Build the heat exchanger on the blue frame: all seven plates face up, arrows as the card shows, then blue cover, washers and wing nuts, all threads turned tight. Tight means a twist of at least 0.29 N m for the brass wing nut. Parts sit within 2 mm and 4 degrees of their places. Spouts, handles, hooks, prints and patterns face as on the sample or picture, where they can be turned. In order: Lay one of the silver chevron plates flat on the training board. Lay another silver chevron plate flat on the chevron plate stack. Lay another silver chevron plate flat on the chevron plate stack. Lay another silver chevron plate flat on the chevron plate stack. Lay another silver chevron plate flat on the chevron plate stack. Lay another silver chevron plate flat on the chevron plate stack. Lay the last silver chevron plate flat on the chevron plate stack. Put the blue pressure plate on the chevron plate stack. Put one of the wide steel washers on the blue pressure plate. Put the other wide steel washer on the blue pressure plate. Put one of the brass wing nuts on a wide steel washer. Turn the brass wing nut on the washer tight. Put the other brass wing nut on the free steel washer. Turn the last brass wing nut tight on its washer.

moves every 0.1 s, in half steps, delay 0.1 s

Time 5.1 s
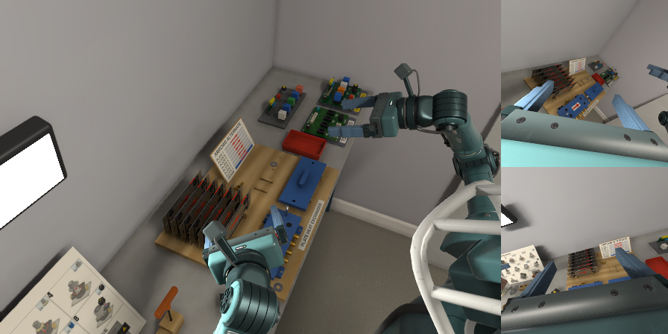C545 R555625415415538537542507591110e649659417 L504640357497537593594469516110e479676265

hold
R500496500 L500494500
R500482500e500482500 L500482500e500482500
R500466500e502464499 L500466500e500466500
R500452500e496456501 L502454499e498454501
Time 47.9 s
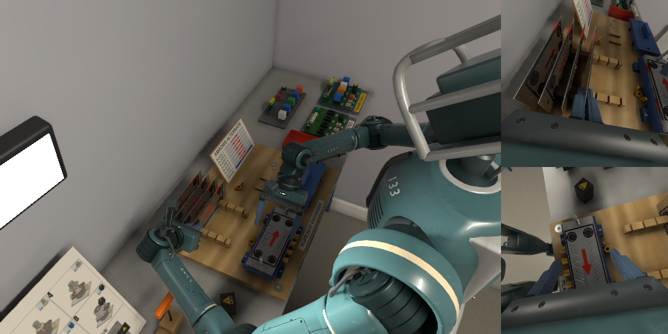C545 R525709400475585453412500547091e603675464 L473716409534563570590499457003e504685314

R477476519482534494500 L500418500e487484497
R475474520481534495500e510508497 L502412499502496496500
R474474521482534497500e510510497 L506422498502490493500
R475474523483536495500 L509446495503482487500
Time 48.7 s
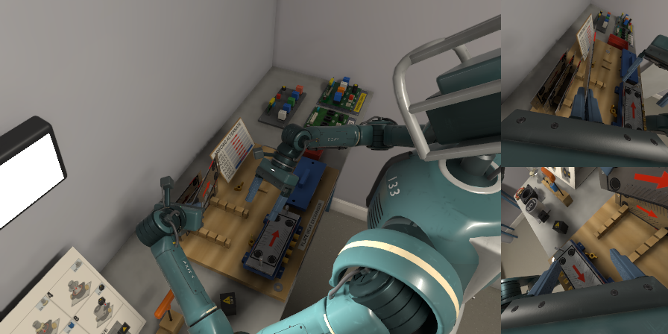C545 R515697409456574449445523581091e606677464 L475693408527559576596488475003e502684308

R474474521482534497500 L513490494505468478500
R475476523482534494500 L513492494504468479500
R476474525482536494500 L514492491504470479500
R476474525483536495500 L514492491505470478500
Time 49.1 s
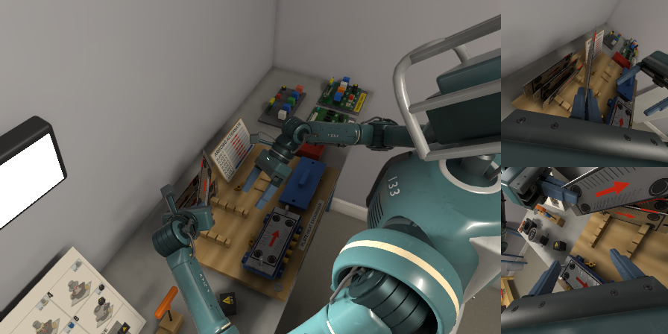C545 R509692414446569452468536588091e607678463 L478691406516553583596473499003e508688302

R476474522482534497500 L514490491504468476500e531520485
R475476520482534497500 L514490491502468477500
R474478519483534495500 L514492491504468479500
R470480511483534495500 L514492491504468479500
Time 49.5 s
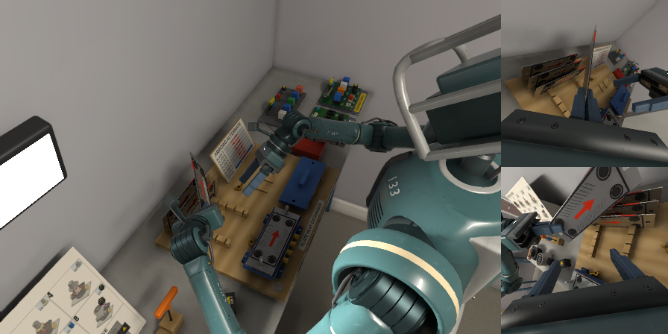C545 R504686420436565459493549587091e606678463 L481689404504550586588458521003e514691298

R469482507483534495500 L515492490504468479500
R469486500483534495500 L515492490504468479500
R469488494482536494500 L515492490505468478500
R466490487481536495500 L514492491505470478500
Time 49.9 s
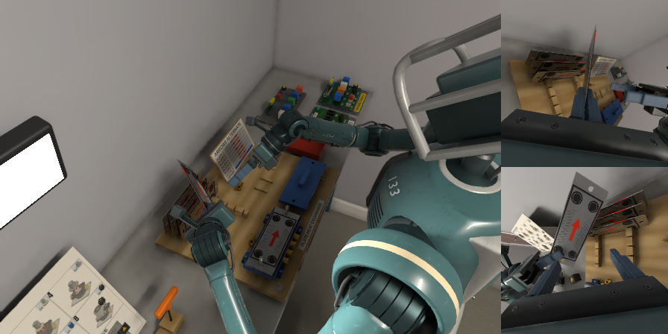C545 R497682421429563468517560579091e601680459 L484688402490549586573445540003e521695296

R465492482482534497500 L514492491504470479500
R465496479483534495500 L511496491502474483500
R465496479483534495500 L508496494503482487500
R465496479483532495500 L505498496502490493500
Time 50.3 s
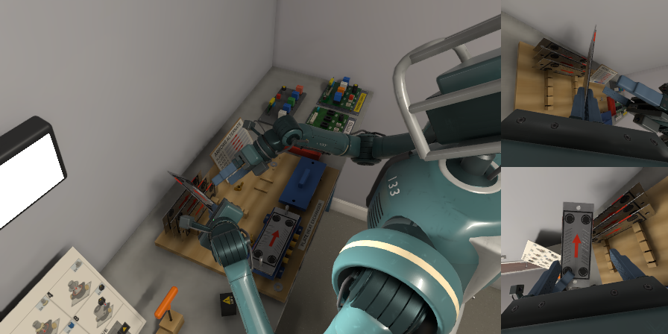C545 R491681418425562477535568565091e594682452 L486686400479550584555435553003e528700299

R471498483486530496500
R484498490493518498500 L501498502
R496500495497506500500
hold
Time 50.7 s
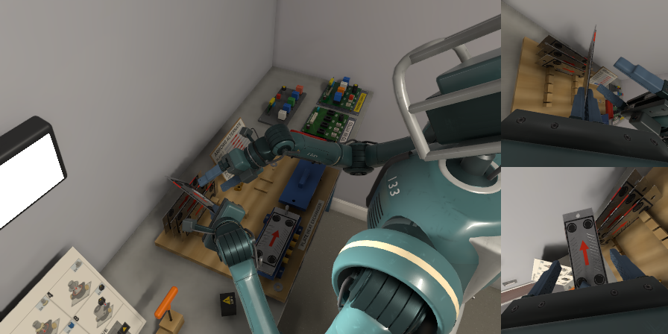C545 R484680414423562488551573546091e587684444 L487686400476551583548432556003e530701300

hold
R479516496497498500500 L500498500501500502500
R461532493
R458534490497498500500
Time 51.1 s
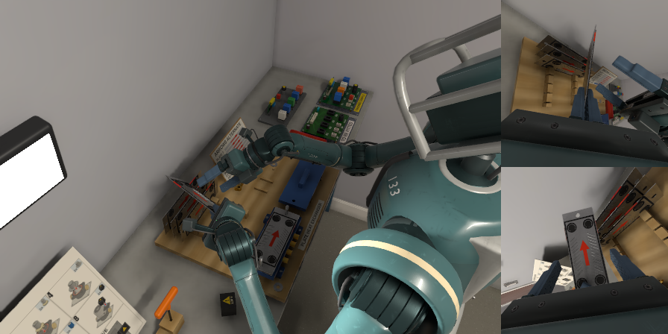C545 R482681414423562487551573545091e587684444 L487686400476551583548432556003e530701300

R467526491
R482516497
hold
hold
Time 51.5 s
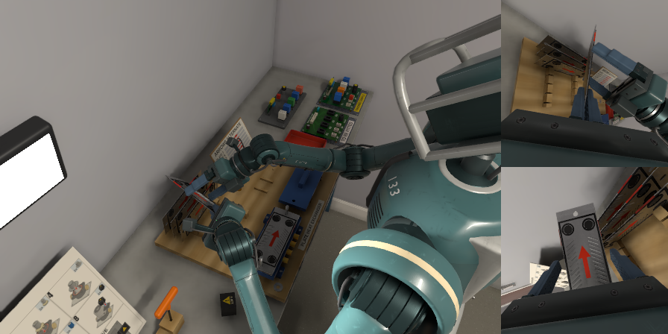C545 R475687412423562485550574545091e583683440 L487686400476551583548432556003e530701300

R501498502500500500460
R500500500500500500460
R500500500500500500460
R500500500500498500460
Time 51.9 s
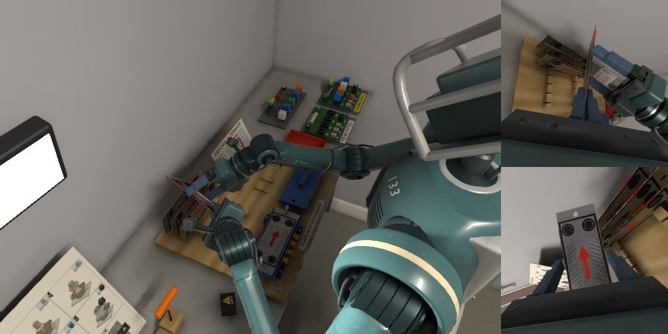C545 R475687413423562485550574545077e583683440 L487686400476551583548432556003e530701300

R500498500500500500490
R500498500500500500490 L500498500
R502500499500500500490
hold
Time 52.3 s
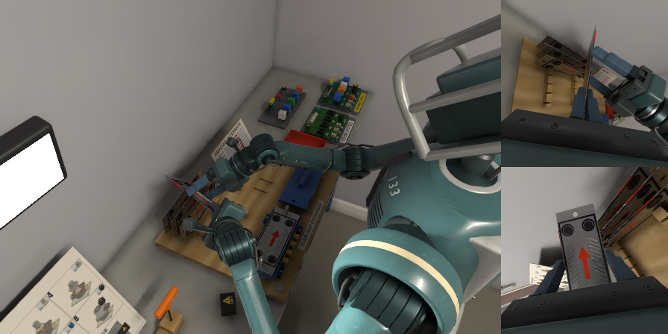C545 R475687413423562485550574545076e583683440 L487686400476551583548432556003e530701300

hold
R500500500
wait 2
L500500500500500500510
L500500500500500500507
hold
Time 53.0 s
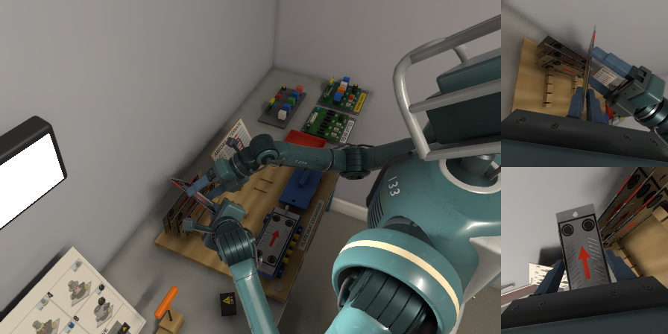C545 R475688413423562485551573545076e583683440 L487686400476551583548432556013e530701300

hold
L506488479
L517466442
R510496500504492502500 L519460428497504503500
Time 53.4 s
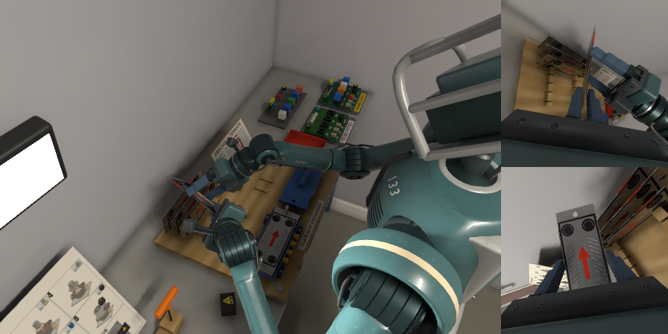C545 R475688413423562485551573545076e583683440 L488684397476551583548432556010e530700299

R528496503510480502500 L507474442492510506500
R540498508514472504500 L491494466486518509500
R546498512515468506500 L477508485482526509500e456472484
R547498511517466505500 L469516494480528511500
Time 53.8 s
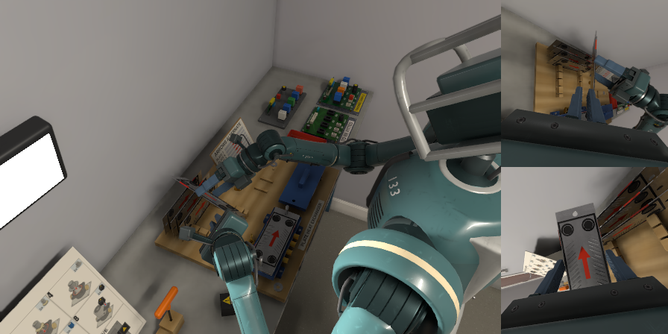C545 R481687414424562478541570558076e588683445 L488680386481556581557439555010e527696288

R549498509518464503500 L468520495480530514500
R546498506519464505500 L468522495480530514500
R547500503518466506500 L468522498481530515500
R544502500517466505500 L467522501487532516500
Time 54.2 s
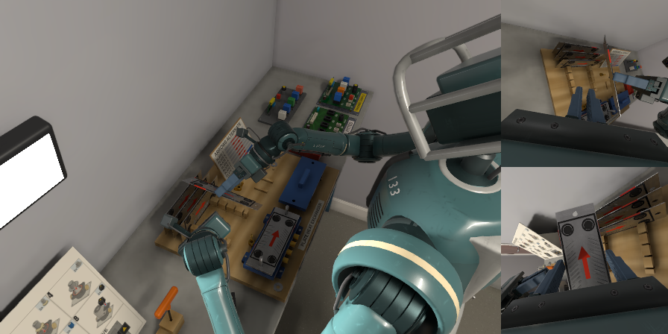C545 R491687415429563468520562576076e596681454 L481684385493566575574453548010e516689288

R542504497517466505500 L468524505493532516500
R539504491517466505500 L469526507498532517500
R538508487517466505500 L472526510504534517500
R536510484518466503500 L470526511507534518500
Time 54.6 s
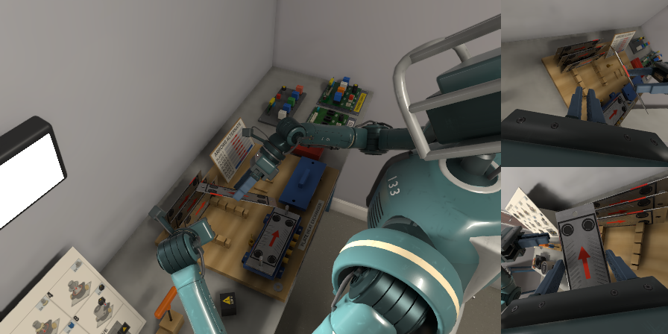C545 R501688414437565459497552586076e602679460 L474690386503569573589465530010e510685289

R535512482518466503500 L472528513507534518500
R535512482518464506500 L472526513507534518500
R535510482518464506500 L474528513507536518500
R535512482517466505500 L477528516507536518500e485500538
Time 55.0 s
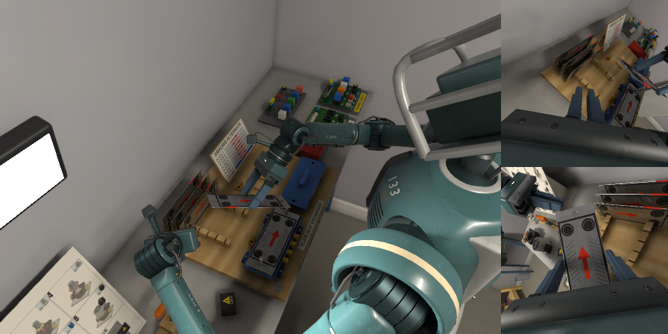C545 R508691410446569452473539588076e604677463 L468695389513566574597476504010e507684293

R533512481517466505500 L476528522507534518500
R533512484517466505500 L479526528507534518500
R531512485518466503500 L482528532507534518500
R529514484518466503500 L484528534507534518500
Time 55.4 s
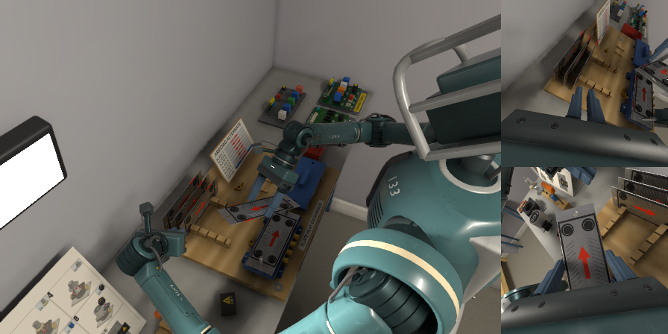C545 R515693407455574449452528583076e605675465 L464701393524564573597487480010e503683302

R529518484517466505500 L484528534505534516500
R524520485518466506500 L487520526504524512500
R523520487518466506500 L496508511502512506500
R520520486517466505500 L500502500
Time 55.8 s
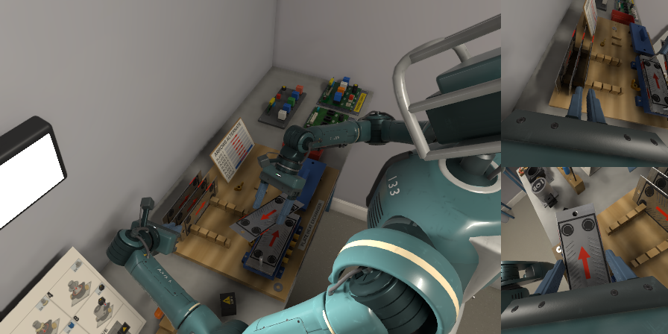C545 R521698403466580450429513569076e604673466 L461707400534564569590499457010e499680313

R518522488518466503500
R517524489518466503500
R515522490517468505500
R512520493511478504500
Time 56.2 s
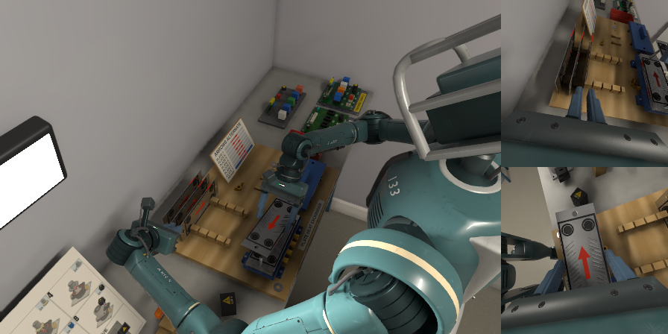C545 R525703400476586454413502549076e601672465 L461707400534564569590499456010e499680314

R505516496504490502500
R502512499
hold
hold
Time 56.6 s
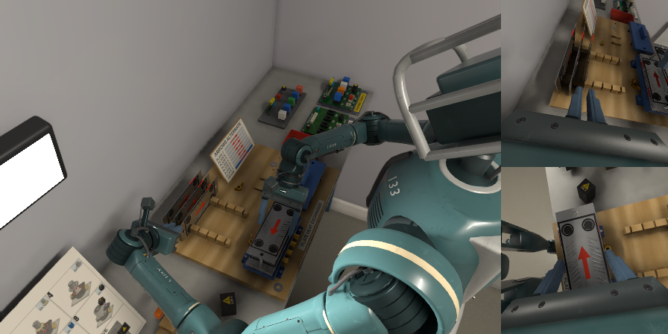C545 R526706400479587455409500543076e600672465 L461707400534564569590499456010e499680314

hold
R500506503503502500500 L503506507
R500512503504502499500 L507516518
R500518500 L514528530
R500522500502500499500 L520534540
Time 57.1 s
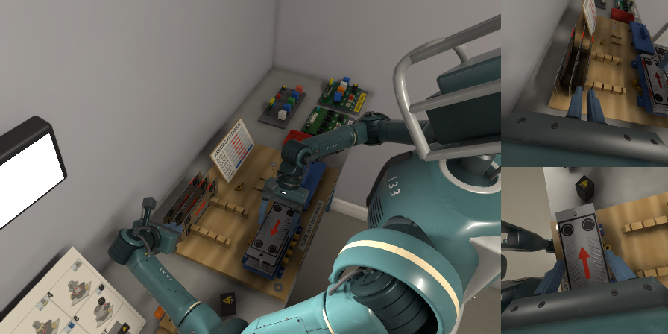C545 R526708400478588457410499543076e600672465 L461708402534564569590499456010e499680315

R500524500 L522538544
R500520500 L519534539
R500512500 L509522524
L503508510
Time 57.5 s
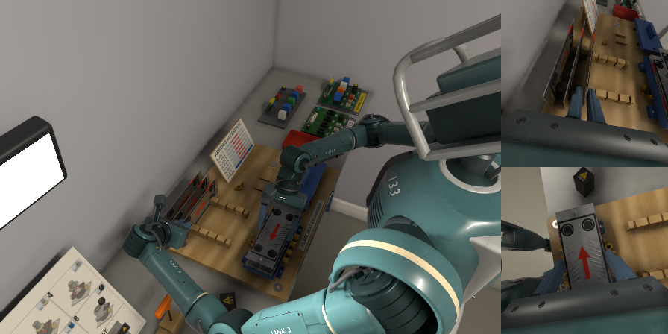C545 R526713400479588458410499543076e600674464 L465716410534564569590499456010e501682321

L500502503
hold
hold
L502500499500500500490
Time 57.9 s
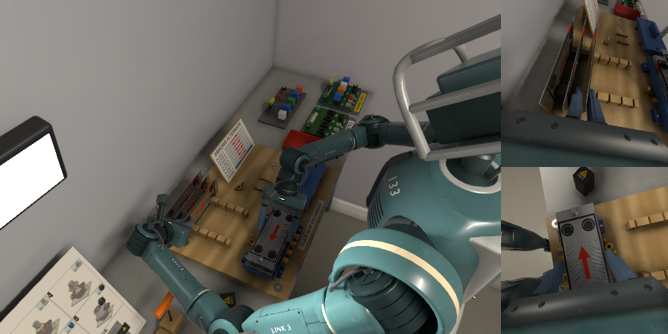C545 R526713400479588458410499543076e601674463 L466717412534564569590499456010e501682322

hold
hold
hold
hold
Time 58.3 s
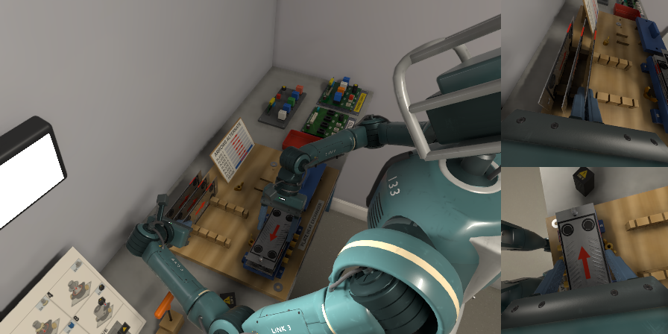C545 R526713400479588458410499543076e601674463 L466717412534564569590499456003e501682322

hold
R502508499
R502518499
R500520500
R500514500
R500506500
